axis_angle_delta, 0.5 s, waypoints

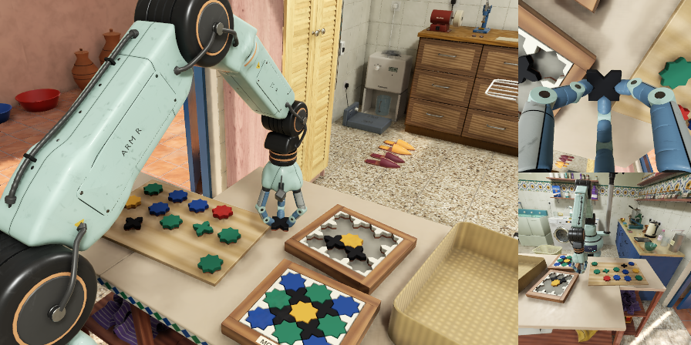R 541 -79 72, 0 1 -100, 18 98 1, 22, tips 0 -25 146, 20 11 146, -7 4 146. Base. Camera -229 -378 641, 80 37 -48, 42 -91 0

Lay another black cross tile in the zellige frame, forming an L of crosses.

position: 6.6 -9.7 -0.1; rotation: -0.11 -0.11 0.99 5.1; gripper: 0.7; thumb: 0.0 0.2 -0.1; index: -0.4 -0.2 -0.1; middle: 0.3 -0.1 -0.1
base: 0.0 0.0 0.0
